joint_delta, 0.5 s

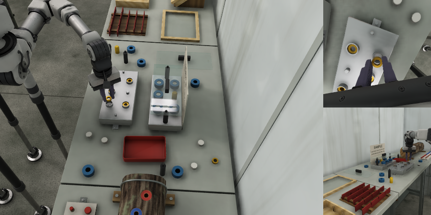R joints -106 94 87 141 84 82 5, 507 158 90, 8 -8 -99, -65 -76 1, 23. Torso joints 630. Base. Camera 926 -484 968, -18 60 -78, 94 33 4

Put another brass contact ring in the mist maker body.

R499487536505540484497496 B500500500
